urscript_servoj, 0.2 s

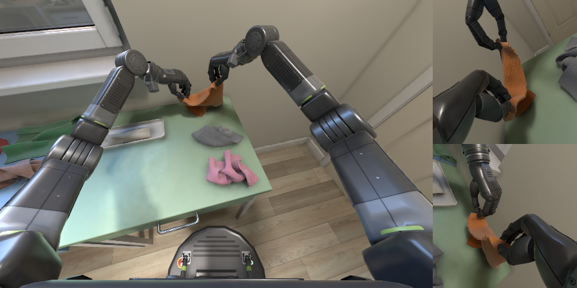R joints 82 14 -54 62 73 -64 -15, 670 -1 942, 11 15 -98, 60 78 19, 3, tips 19 43 122, 21 60 125, 5 60 124, -13 57 122, -28 59 110. L joints 68 25 -39 68 73 -69 -38, 666 138 882, 18 -12 -98, -50 84 -19, 0, tips 15 -42 122, 21 -57 125, 4 -56 124, -13 -53 122, -28 -55 109. Torso joints 215. Base. Head 0 48. Camera 131 1 1290, 57 0 -82, 0 -100 0
servoj([1.4355, 0.2455, -0.9444, 1.0887, 1.2681, -1.1083, -0.2546]) # right
rq_move(248) # right
set_thumb([0.019, 0.043, 0.122]) # right
set_index([0.021, 0.060, 0.125]) # right
set_middle([0.005, 0.060, 0.124]) # right
set_ring([-0.013, 0.057, 0.122]) # right
set_little([-0.028, 0.059, 0.110]) # right
servoj([1.1942, 0.4431, -0.6733, 1.1835, 1.2814, -1.1965, -0.6635]) # left
rq_move(255) # left
set_thumb([0.015, -0.042, 0.122]) # left
set_index([0.021, -0.057, 0.125]) # left
set_middle([0.004, -0.056, 0.124]) # left
set_ring([-0.013, -0.053, 0.122]) # left
set_little([-0.028, -0.055, 0.109]) # left
set_torso([0.215])
set_base([0.000, 0.000, 0.0000])
set_head([0.0012, 0.8368])

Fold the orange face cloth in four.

servoj([1.4444, 0.2485, -0.9189, 1.1037, 1.2860, -1.1034, -0.2681]) # right
rq_move(255) # right
set_thumb([0.017, 0.052, 0.118]) # right
set_index([0.020, 0.053, 0.122]) # right
set_middle([0.005, 0.057, 0.123]) # right
set_little([-0.027, 0.059, 0.110]) # right
servoj([1.1875, 0.4983, -0.6543, 1.3021, 1.2281, -1.2041, -0.4768]) # left
set_thumb([0.017, -0.052, 0.118]) # left
set_index([0.021, -0.049, 0.122]) # left
set_middle([0.004, -0.054, 0.123]) # left
set_ring([-0.013, -0.052, 0.122]) # left
set_little([-0.028, -0.054, 0.109]) # left
set_base([0.000, 0.000, 0.0001])
set_head([0.0030, 0.8374])
